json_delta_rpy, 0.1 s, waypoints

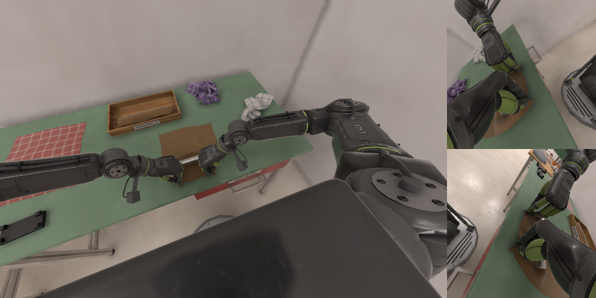R 340 -59 866, 1 1 -100, 9 100 1, 0, tips 14 45 124, 20 55 126, 2 49 126, -13 47 122, -27 49 109. L 337 73 882, -5 -3 -100, -10 99 -2, 0, tips 14 -38 125, 21 -50 126, 2 -47 126, -12 -47 121, -28 -49 110. Base. Head -20 58. Camera 87 -24 1429, 50 -18 -85, -34 -94 0

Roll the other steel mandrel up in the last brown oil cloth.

{"right": {"position": {"x": -0.6, "y": 2.1, "z": -4.0}, "rotation": {"roll": -0.1, "pitch": 0.7, "yaw": 0.0}, "grip": 0.01, "thumb": {"thumb_x": 5.0, "thumb_y": 27.3, "thumb_z": -13.7}, "index": {"index_x": 0.1, "index_y": -19.1, "index_z": -8.5}, "middle": {"middle_x": 2.8, "middle_y": -10.3, "middle_z": -5.4}, "ring": {"ring_x": 0.0, "ring_y": 0.4, "ring_z": 0.0}, "little": {"little_x": -0.3, "little_y": 0.3, "little_z": 0.0}}, "left": {"position": {"x": 0.3, "y": 0.0, "z": -0.3}, "rotation": {"roll": -0.1, "pitch": -0.6, "yaw": 0.1}, "thumb": {"thumb_x": 4.0, "thumb_y": -31.3, "thumb_z": -15.2}, "index": {"index_x": -2.0, "index_y": 17.6, "index_z": -8.2}, "middle": {"middle_x": 2.7, "middle_y": 9.6, "middle_z": -5.4}, "ring": {"ring_x": 0.0, "ring_y": -0.4, "ring_z": 0.4}, "little": {"little_x": 0.1, "little_y": -0.4, "little_z": 0.0}}, "base": {"forward": 0.0, "left": -0.9, "turn_left": 0.0}, "head": {"pan": 0.6, "tilt": 0.0}}
